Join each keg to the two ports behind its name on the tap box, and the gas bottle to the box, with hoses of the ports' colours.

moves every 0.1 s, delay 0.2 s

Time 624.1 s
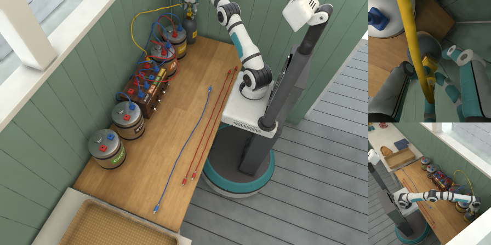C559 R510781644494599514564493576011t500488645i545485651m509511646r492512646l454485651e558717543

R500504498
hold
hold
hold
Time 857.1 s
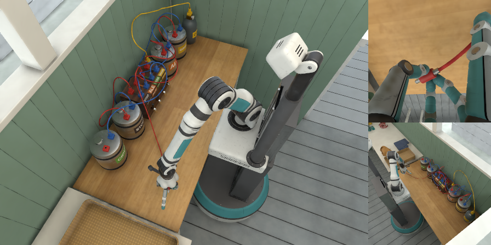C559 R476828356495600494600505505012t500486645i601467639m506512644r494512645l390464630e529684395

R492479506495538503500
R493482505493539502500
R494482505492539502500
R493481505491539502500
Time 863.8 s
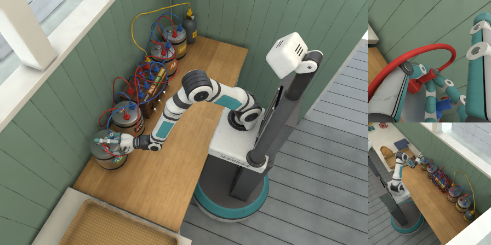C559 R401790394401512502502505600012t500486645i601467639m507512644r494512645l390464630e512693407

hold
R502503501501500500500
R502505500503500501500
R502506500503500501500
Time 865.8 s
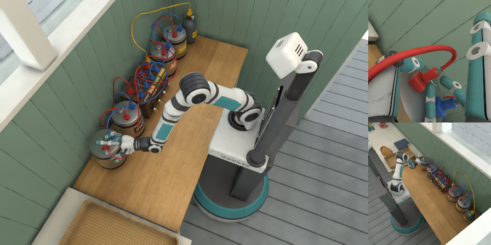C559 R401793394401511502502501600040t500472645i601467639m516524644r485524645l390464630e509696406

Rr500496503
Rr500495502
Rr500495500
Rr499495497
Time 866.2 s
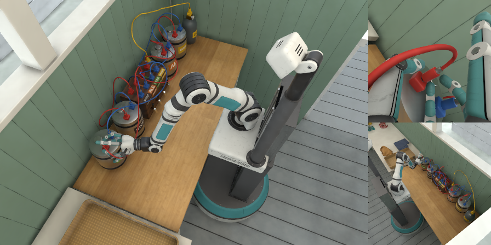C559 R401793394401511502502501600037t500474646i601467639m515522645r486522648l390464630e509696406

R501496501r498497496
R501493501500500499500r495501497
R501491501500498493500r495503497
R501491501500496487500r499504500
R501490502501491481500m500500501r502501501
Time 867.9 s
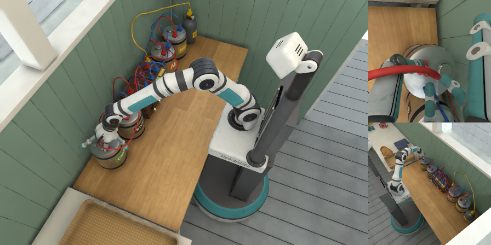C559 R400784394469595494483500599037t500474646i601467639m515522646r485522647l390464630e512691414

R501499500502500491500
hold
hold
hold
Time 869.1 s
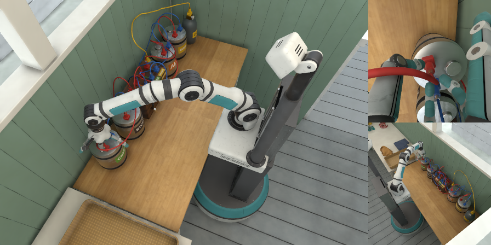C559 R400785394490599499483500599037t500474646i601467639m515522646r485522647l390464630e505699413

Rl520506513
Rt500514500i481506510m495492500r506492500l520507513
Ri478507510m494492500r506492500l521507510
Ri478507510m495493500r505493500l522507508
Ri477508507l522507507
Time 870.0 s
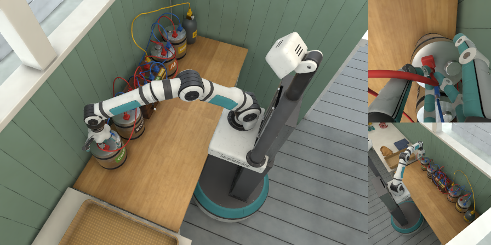C559 R400785394490599499483500599007t500489647i564479654m508510648r493509647l433478651e505699413

Rt500504497i477507498m491491492l516505501
Rt500506497i479506497m492493493l516505500
Rt500508497i482506497m493495494l516505500
hold
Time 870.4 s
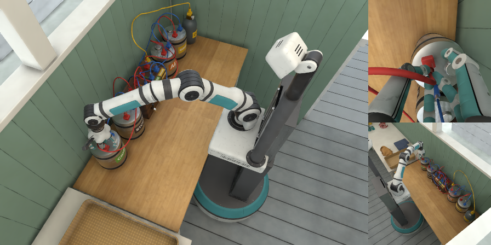C559 R400785394490599499483500599006t500488647i537488654m506508647r493508647l452484653e505699413

R502498501
R502497501
hold
hold
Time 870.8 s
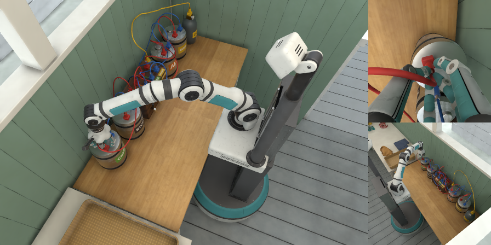C559 R400785394490599499483500599005t500491647i523492651m506510647r493509647l465488653e505699413

R502503501
R502507501
R502511501
R501515501500500499500t500498500i487504496m501496500r501499499l516505497
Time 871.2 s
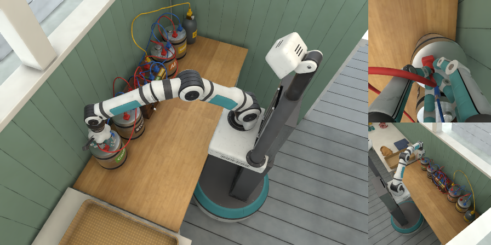C559 R400785394490599499483500599005t500491647i523493651m505510647r493509647l465489653e505699413

R501518501m502494500r502499498
R502520500t500498500m503492500l516505496
R503519499i493502497m502493500l515505495
Rt500503499i490504495r501504502
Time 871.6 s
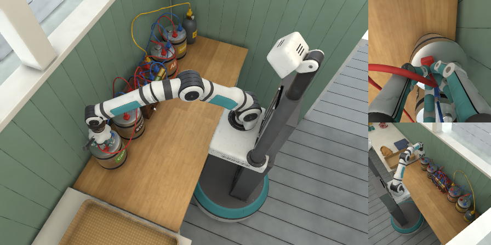C559 R400787395489599499483499599004t500488647i514495649m506508646r494506645l479493650e504700413

R503515499t500506499i486506492m503494500r500506504
R503510499t500504500i494503497m500501500r500502502
R502503499t500505499i492504495m500501499
R502500499t500506498i490504493m500500498
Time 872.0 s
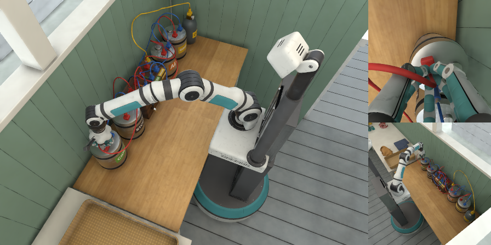C559 R400788395489599499483499599006t500488647i513496648m506508648r493509648l487496648e504700413

R502499500t500505497i487504492m500497497r502497498
Rt500505496i485503491m499494496r503495497
Rt500503496i483502490m498491496r504492495
hold
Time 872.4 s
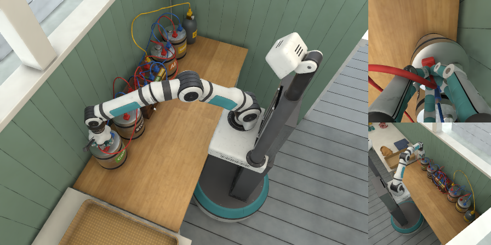C559 R400788394491600499483500599008t500491647i512498647m507511647r493511648l488497647e504700413

Rt500491500i509497500m505507500r494508500l491496500
Rt500487498r495509500
R502498500t500486498i510499500m505509500l491497500
Rt500485499i510499500m505508499r495509499l491497499
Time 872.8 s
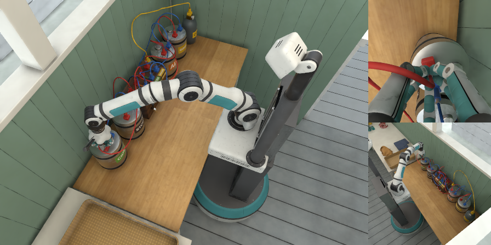C559 R400788394491600499483500599012t500487646i513496646m508512646r491511647l485495647e504700413

Rt500493502i509497499m506508500r494508500l491497499
Rt500497503i509496499m508509501r493509500l490497499
Rt500501502i511495500m508510501r493509501l489496500
Ri513495501m506507501
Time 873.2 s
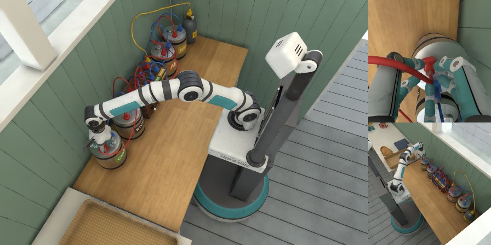C559 R400788394491600499483500599040t500472646i525493646m516523646r484523647l473491646e504700413

Ri514495501
Ri511496501
Rr499501499
hold
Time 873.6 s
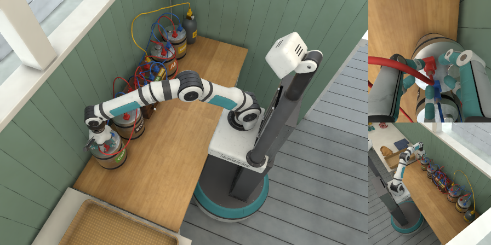C559 R400788394491600499483500599049t500474646i540487647m521529647r479529647l466488646e504700413

hold
R502490500
R502480500
R501472500
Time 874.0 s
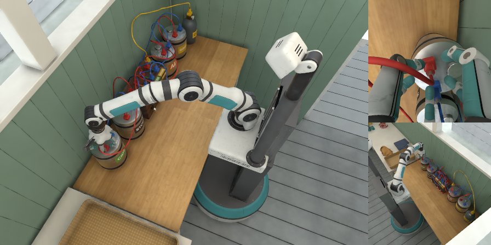C559 R400787394491600499483500599050t500474646i542486647m521530647r479530646l465488646e504700413

R501469500
R501466500
R502466500
R502467500
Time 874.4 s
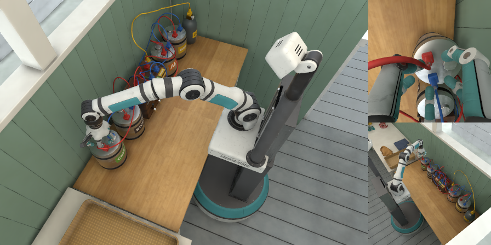C559 R400775394491600499483500599050t500474646i543486647m521530647r479530646l465488646e506698413

R502471500
R502483501
R501494501
hold
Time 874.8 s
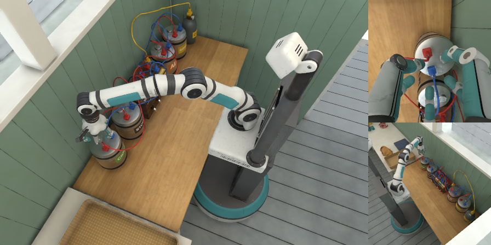C559 R400764394490600499483500599050t500473647i543486647m521530647r479530646l465488646e507697413

hold
hold
hold
hold
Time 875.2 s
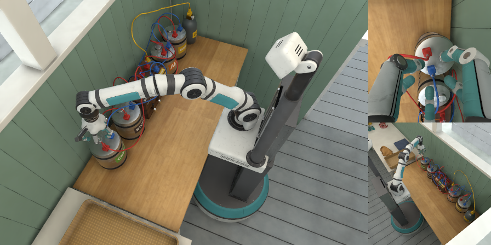C559 R400764394491600499483500599050t500473647i543486647m521530647r479530646l465488646e507697413

hold
hold
hold
hold
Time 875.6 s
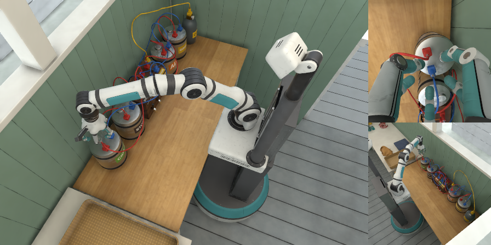C559 R400764394491600499483500599050t500473647i543486647m521530647r479530646l465488646e507697413

hold
R502490501
R504482500499500501500
R515476496499499505500
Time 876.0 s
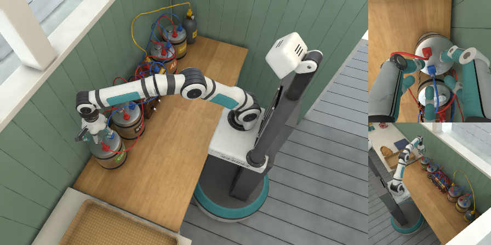C559 R400763394491600499483500599050t500473647i543486647m521530647r479530646l465488646e507697413

R529476491498497509500
R545478484498496509500
R556484479498494507500
R563490476498493506500
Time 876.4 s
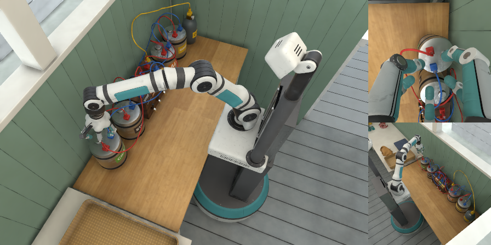C559 R411753390481598496480500598050t500473647i543486647m521530647r479530646l465488646e522683414

R567493475498492506500
R570495474498491505500
R570495474499490504500
R561495477499491503500
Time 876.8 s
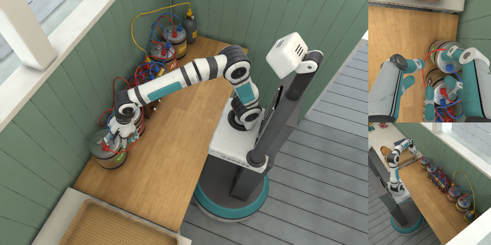C559 R438750379472596491468500595050t500473647i543486647m521530647r479530646l465488646e550670417

R549496482499492502500
R531498489499494500500
hold
R502500500
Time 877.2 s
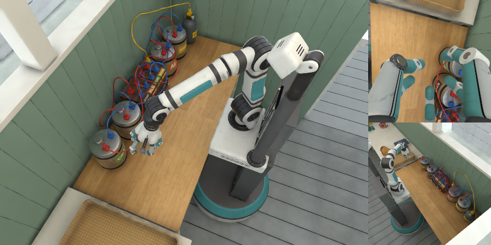C559 R458749370469594486457499591050t500473647i543486647m521530647r479530646l465488646e567667422

hold
hold
hold
hold
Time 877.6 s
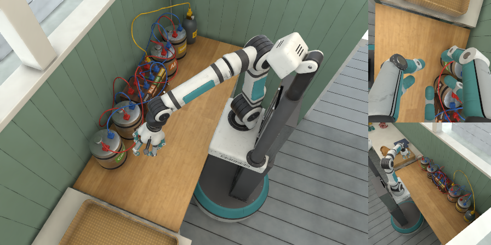C559 R459749370470594486457500590050t500473647i543486647m521530647r479530646l465488646e567667422

R500499502
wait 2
Rt500498500i504499500m502503500r498503500l497499500
Rt500477501i522493501m511515502r488516502l481494502
Rt500465504m513518503r486518503l478493503
Rt500464502i522493499m514518501r486518501l478493502
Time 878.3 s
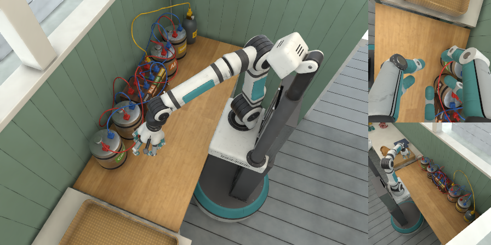C559 R458749370471595486457500590051t500473647i543486647m522530647r478530646l465488646e567667422

Rt500467498i517494498m514519499r486519499l478493499
Rt500478497i513496499m514519498r487518498l479493497
Rm510514498r490514498
hold
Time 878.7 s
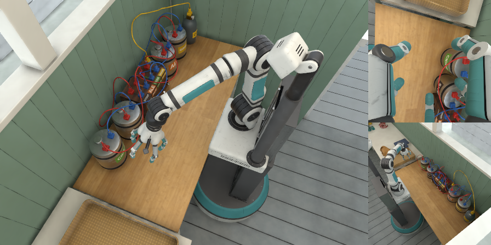C559 R458749370471595486457500590111t500433649i568478647m537550649r463550648l440480649e567667422

hold
Rl498500500
hold
hold
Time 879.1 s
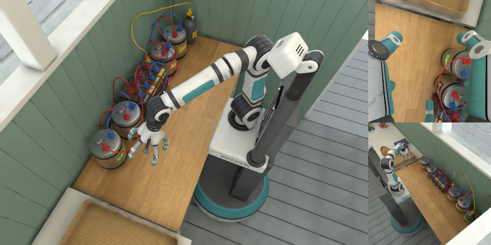C559 R458749370471595486457500590142t500420647i576476647m547564647r453564647l425475646e567667422

hold
hold
hold
hold
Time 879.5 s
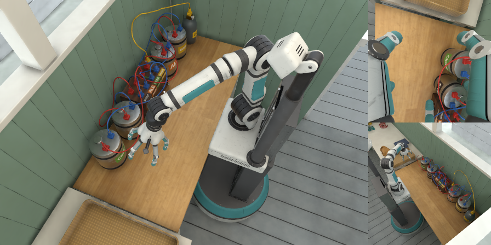C559 R458749370470595486457500590143t500420647i576476647m547564647r453564647l424475646e567667422

hold
hold
hold
hold
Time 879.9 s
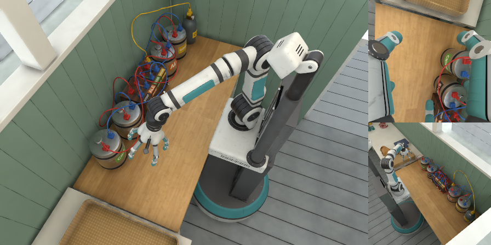C559 R458749370471595486457500590143t500420647i576476647m547564647r453564647l424475646e567667422

done
